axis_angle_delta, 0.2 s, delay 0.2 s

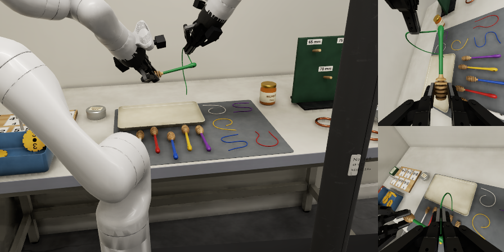R 643 157 1084, 40 49 -77, 46 -84 -29, 1. L 574 279 1028, 61 -41 -67, -79 -24 -57, 24. Camera -489 247 1348, 90 -6 -42, -8 -100 -1

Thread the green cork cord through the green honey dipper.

right position: -1.7 -0.6 -1.1; rotation: -0.51 0.83 -0.24 0.1; gripper: 0.0
left position: 0.0 0.0 0.0; gripper: 0.0
